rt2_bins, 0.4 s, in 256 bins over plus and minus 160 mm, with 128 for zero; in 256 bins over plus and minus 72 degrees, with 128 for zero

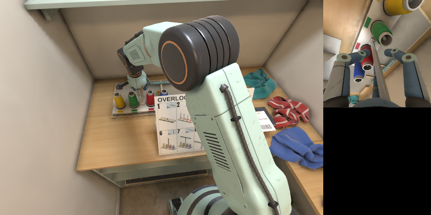R 564 250 143, 19 -2 -98, 98 -2 19, 40, tips 0 -28 147, 24 14 147, -25 14 147. Base. Camera 40 202 707, 58 -7 -81, -12 -99 0

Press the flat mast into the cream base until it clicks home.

0 127 129 130 128 128 128 183 128 128 128 128 128 128 129 129 128 128 128 128
